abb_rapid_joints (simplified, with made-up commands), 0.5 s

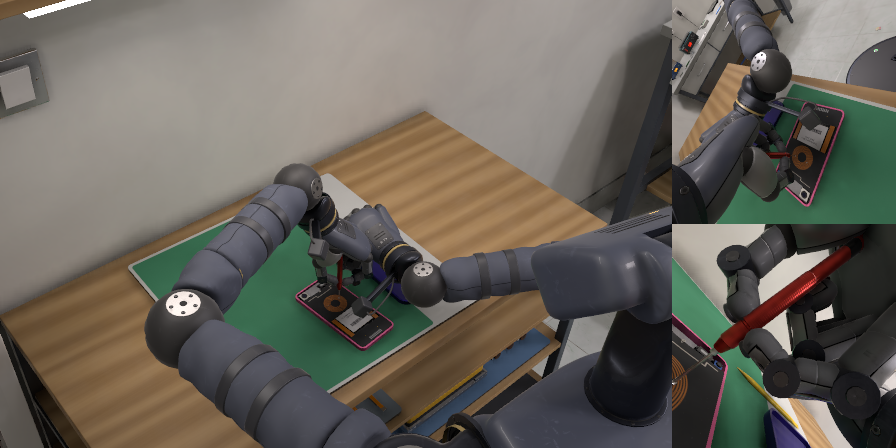R joints 68 18 -91 89 -20 -64 82, 688 13 835, 77 -5 -64, 62 31 72, 0, tips 35 65 102, 21 42 64, 5 40 64, -10 38 59, -22 38 55. L joints 92 30 -93 80 111 -70 -56, 564 86 846, 9 17 -98, 19 96 19, 0, tips 17 -36 107, 19 -57 108, 6 -45 63, -11 -43 56, -22 -42 51. Torso joints 558. Base. Camera -283 470 1796, 69 -31 -66, -39 -92 2
T_ROB_R: MoveAbsJ [68.0,18.4,-91.0,89.1,-20.3,-63.6,81.6], v10, fine, tool0;
T_ROB_R: g_MoveTo 0.0;
T_ROB_R: Set_thumb [34.8,65.1,101.9];
T_ROB_R: Set_index [20.7,41.7,63.9];
T_ROB_R: Set_middle [5.4,40.0,64.2];
T_ROB_R: Set_ring [-9.9,38.0,59.0];
T_ROB_R: Set_little [-22.1,37.8,54.8];
T_ROB_L: MoveAbsJ [91.9,30.4,-93.2,80.4,111.5,-69.9,-56.3], v10, fine, tool0;
T_ROB_L: g_MoveTo 0.1;
T_ROB_L: Set_thumb [17.4,-36.1,106.7];
T_ROB_L: Set_index [18.7,-56.9,108.1];
T_ROB_L: Set_middle [6.1,-45.4,63.0];
T_ROB_L: Set_ring [-10.5,-43.0,55.8];
T_ROB_L: Set_little [-21.8,-41.8,51.0];
Set_torso [558.1];
Set_base [0.0,0.0,0.0];

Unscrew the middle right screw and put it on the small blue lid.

T_ROB_R: MoveAbsJ [68.0,18.3,-91.0,89.0,-20.3,-63.6,81.6], v10, fine, tool0;
T_ROB_R: Set_thumb [34.3,65.5,101.7];
T_ROB_R: Set_index [20.6,41.7,64.5];
T_ROB_R: Set_middle [5.4,39.7,64.3];
T_ROB_R: Set_ring [-9.9,38.0,58.9];
T_ROB_R: Set_little [-21.8,37.4,55.0];
T_ROB_L: MoveAbsJ [92.0,31.0,-93.6,81.6,110.3,-68.1,-52.3], v10, fine, tool0;
T_ROB_L: g_MoveTo 0.0;
T_ROB_L: Set_thumb [17.4,-42.7,103.0];
T_ROB_L: Set_index [18.8,-52.3,105.6];
T_ROB_L: Set_middle [6.2,-45.1,62.8];
T_ROB_L: Set_ring [-10.8,-43.2,55.4];
T_ROB_L: Set_little [-21.3,-41.7,51.0];
